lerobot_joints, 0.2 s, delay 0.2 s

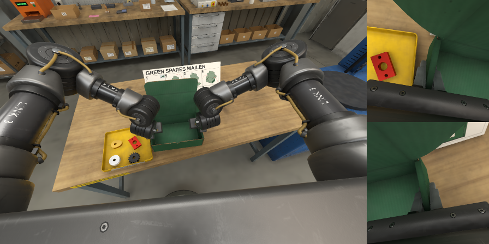R joints 91 13 -118 118 -70 -40 10, 495 -116 78, 47 3 -88, 6 -100 -1, 9. L joints 93 8 -122 120 -73 -38 27, 481 119 79, 47 3 -88, 6 -100 0, 9. Torso joints 805. Base. Head -5 55. Camera 121 -8 650, 57 -5 -82, -9 -100 0
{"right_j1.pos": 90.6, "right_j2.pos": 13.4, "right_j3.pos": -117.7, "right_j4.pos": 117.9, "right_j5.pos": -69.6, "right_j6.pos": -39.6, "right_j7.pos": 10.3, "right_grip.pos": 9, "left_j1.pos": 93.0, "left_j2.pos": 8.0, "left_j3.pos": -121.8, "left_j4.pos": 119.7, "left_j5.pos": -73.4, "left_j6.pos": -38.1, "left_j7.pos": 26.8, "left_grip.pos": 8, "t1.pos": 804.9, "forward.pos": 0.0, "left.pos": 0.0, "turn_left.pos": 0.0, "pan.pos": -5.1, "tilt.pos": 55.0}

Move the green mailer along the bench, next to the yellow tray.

{"right_j1.pos": 90.6, "right_j2.pos": 13.1, "right_j3.pos": -117.7, "right_j4.pos": 117.6, "right_j5.pos": -69.9, "right_j6.pos": -39.7, "right_j7.pos": 10.4, "right_grip.pos": 7, "left_j1.pos": 93.1, "left_j2.pos": 8.1, "left_j3.pos": -121.8, "left_j4.pos": 119.8, "left_j5.pos": -73.5, "left_j6.pos": -37.9, "left_j7.pos": 27.0, "left_grip.pos": 6, "t1.pos": 804.9, "forward.pos": -0.2, "left.pos": 0.0, "turn_left.pos": -0.8, "pan.pos": -5.0, "tilt.pos": 55.0}
